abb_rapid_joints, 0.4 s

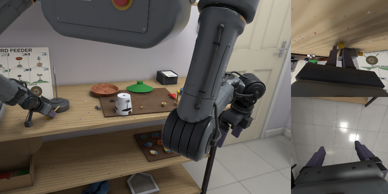R joints -27 -5 8 127 54 -99 57, 248 -309 135, 9 13 -99, 88 -48 2, 94. L joints -49 19 18 97 -8 -5 16, 227 492 24, 71 16 -69, -5 98 17, 20. Torso joints 589. Base. Camera -509 -285 576, 85 34 -40, 39 -92 7
T_ROB_R: MoveAbsJ [-27.4,-4.8,7.5,127.4,53.5,-99.0,57.0], vmax, fine, tool0;
T_ROB_R: g_MoveTo 94.0;
T_ROB_L: MoveAbsJ [-49.2,18.9,18.4,96.7,-8.4,-5.0,15.8], vmax, fine, tool0;
T_ROB_L: g_MoveTo 19.8;
Set_torso [589.2];
Set_base [0.0,0.0,0.0];

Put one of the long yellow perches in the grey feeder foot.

T_ROB_L: g_MoveTo 0.0;
